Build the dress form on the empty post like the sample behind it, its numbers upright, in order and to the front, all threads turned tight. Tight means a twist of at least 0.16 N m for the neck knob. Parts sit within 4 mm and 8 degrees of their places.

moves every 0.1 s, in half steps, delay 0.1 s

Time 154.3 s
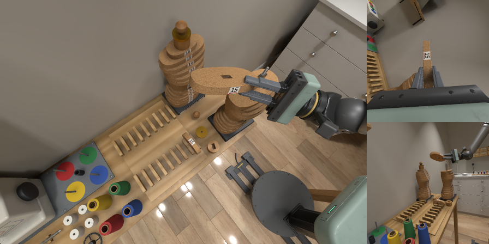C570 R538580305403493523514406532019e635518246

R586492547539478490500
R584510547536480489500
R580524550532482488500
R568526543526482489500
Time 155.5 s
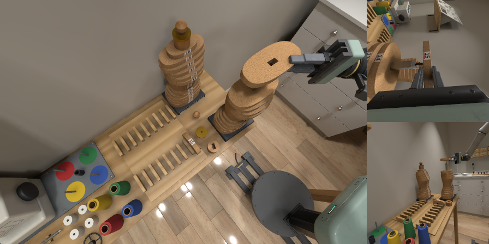C570 R562590320400500503500400500019e635522261

R500548500
R501548498
R500550500
R500548500e472526529
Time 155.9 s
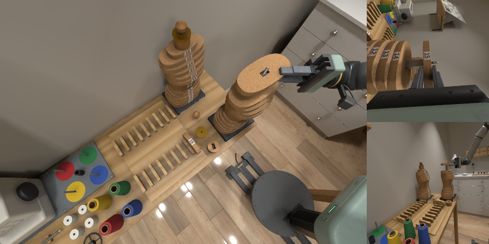C570 R562601320400499503501400500019e631527268

R500542500500500500510
R500524500500500500507
R500508500
R500500500
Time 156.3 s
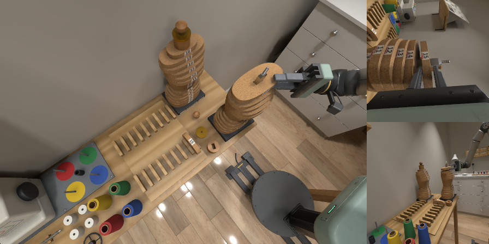C570 R562607320400499503501400500027e627530272

hold
hold
R536498497
R564494493496500501500
R525472477484502502500
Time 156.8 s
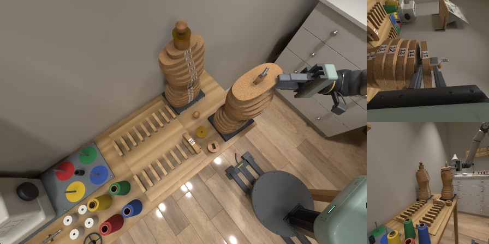C570 R569607319400499503501400501027e630529272

R459452461472502503500
R420454452466504504500
R411464458464510505500
R406478459462514505500
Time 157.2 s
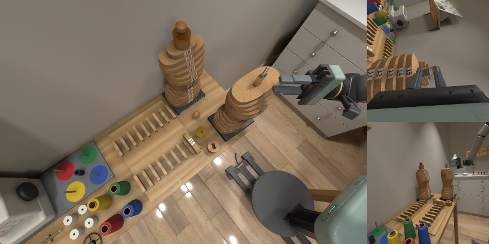C570 R555597310400498508504403525026e632523260

R404492462460518506500
R407514465459522502500
R413532466459524500500e457508476
R426550467459526500500
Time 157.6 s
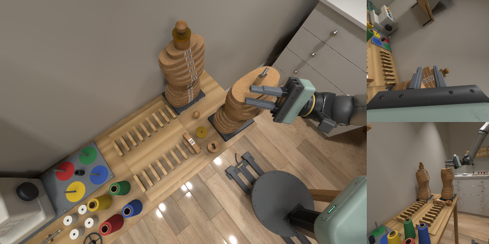C570 R533601301404501526514418555026e626523254

R439564470460528497500
R453574475460528497500
R461580475460528497500
R468586477460530495500
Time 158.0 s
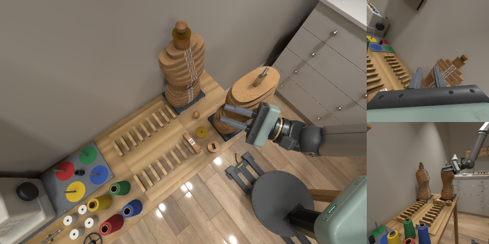C570 R523615296410512542525435572026e614528253

R474588480462530497500
R479588480463530499500e442536491
R483586480463532499500
R484586477463532499500
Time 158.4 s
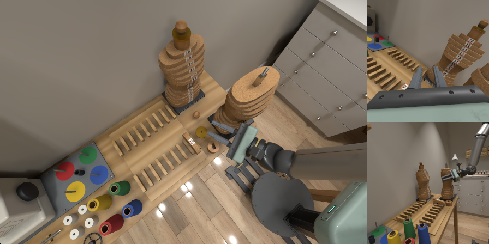C570 R518635291422528556542458580026e601536251

R487586481463532501500
R488586478463534501500
R489584474464534503500
R489584472466534504500
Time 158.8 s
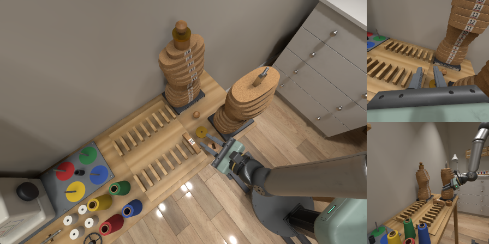C570 R515654286437544564563481575026e591546252

R489582474466532504500e460548497
R492572475470528503500
R495556481476522502500
R497532488486512501500
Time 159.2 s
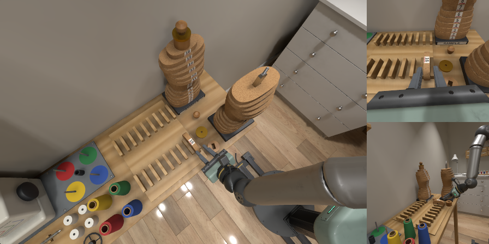C570 R513670280450558564578499562026e583556252

hold
hold
hold
R491510513
R481522525
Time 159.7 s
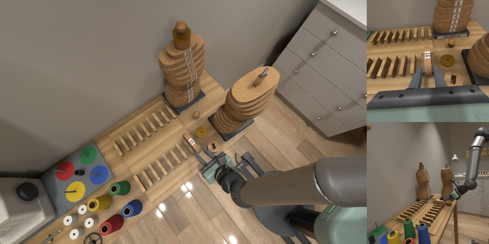C570 R513671280451559564579500561026e582558253

R479526530
R481522525
R487514515
R494506508500498500474
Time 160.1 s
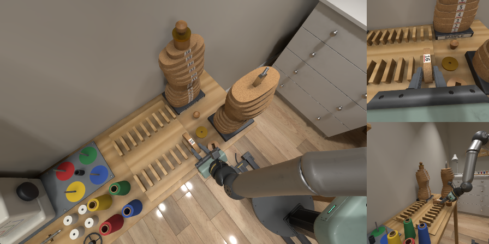C570 R508677286451559564579500561026e580563255

hold
hold
hold
R500494500
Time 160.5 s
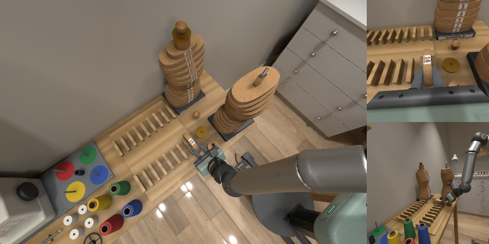C570 R508677286450559564579500562019e580563256

R500462500
R500426500
R503402503506496501500
R506394509513490501500
